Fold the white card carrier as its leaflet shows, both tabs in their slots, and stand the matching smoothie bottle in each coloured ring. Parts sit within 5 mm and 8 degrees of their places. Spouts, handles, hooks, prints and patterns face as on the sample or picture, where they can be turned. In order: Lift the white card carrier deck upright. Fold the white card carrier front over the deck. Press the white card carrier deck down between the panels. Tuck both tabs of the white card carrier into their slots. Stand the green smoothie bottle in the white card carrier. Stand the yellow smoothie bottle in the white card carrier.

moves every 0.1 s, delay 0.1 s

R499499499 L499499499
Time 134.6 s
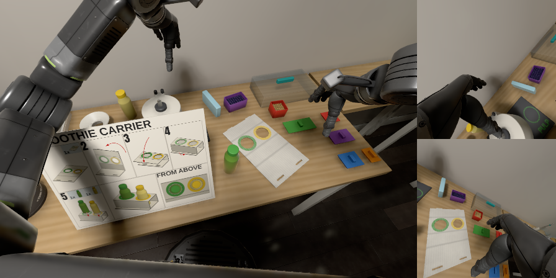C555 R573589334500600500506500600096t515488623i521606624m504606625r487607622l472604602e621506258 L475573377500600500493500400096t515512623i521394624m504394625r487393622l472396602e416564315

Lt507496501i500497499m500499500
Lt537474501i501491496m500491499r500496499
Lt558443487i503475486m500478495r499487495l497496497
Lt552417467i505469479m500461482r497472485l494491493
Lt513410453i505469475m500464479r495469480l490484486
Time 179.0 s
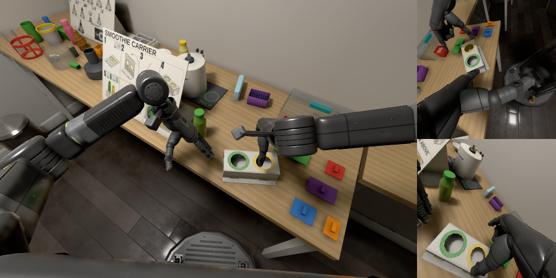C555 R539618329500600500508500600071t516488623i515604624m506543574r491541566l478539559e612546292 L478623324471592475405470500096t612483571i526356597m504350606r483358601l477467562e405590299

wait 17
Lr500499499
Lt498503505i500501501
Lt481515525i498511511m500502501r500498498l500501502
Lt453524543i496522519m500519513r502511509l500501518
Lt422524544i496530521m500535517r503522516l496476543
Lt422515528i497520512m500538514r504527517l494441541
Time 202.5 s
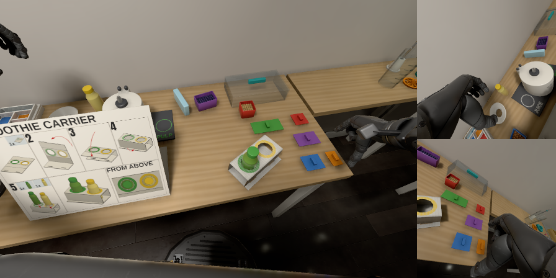C555 R599611325500600500507500600071t516488623i515604624m506543574r491541566l479539559e641549236 L376566358500600500475500403056t515489624i521418626m504418625r488417622l472416610e368539257

B509532454
B507526462
B505520473
B503512484
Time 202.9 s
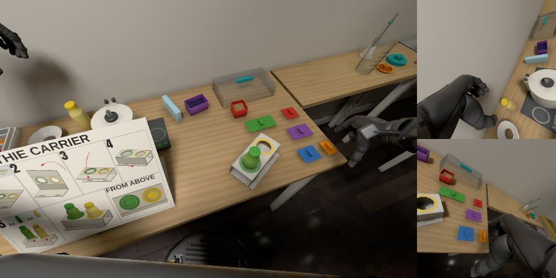C555 R599611325500600500507500600071t516488623i515604624m506543574r491541566l479539559e640549234 L376566358500600500475500403056t515489624i521418626m504418625r488417622l472416610e368538260

B502505493
hold
hold
hold
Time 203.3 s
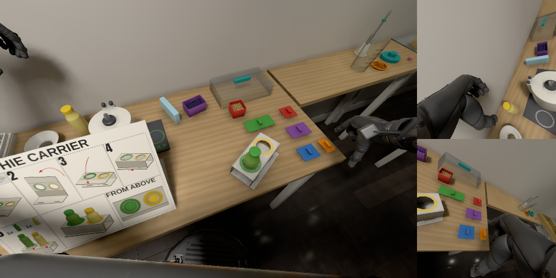C555 R599612325500600500507500600071t516488623i515604624m506543574r491541566l479539559e638549234 L376565358500600500475500403056t515489624i521418626m504418625r488417622l472416610e366539261

hold
hold
hold
hold
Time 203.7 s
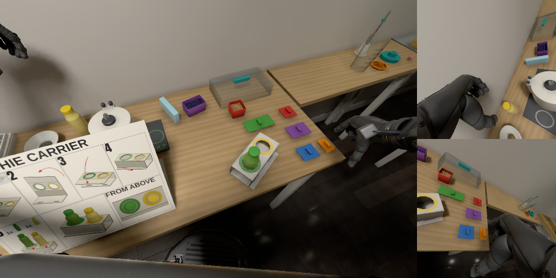C555 R599611325500600500507500600071t516488623i515604624m506543574r491541566l479539559e638549234 L376566358500600500475500403056t515489624i521418626m504418625r488417622l472416610e366539261

hold
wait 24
L500503501
L500521506500498500500
L499541512500497500500
